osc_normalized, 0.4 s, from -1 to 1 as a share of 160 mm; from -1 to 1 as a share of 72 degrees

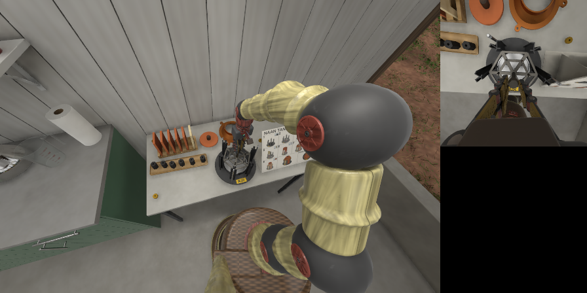R 485 101 230, -1 0 -100, 38 -92 0, 25. Base. Camera 46 195 922, 54 1 -84, 3 -100 0

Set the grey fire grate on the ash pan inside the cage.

[0.000, 0.002, -0.349, 0.000, 0.000, 0.000, 0.80, 0.000, 0.000, 0.000]
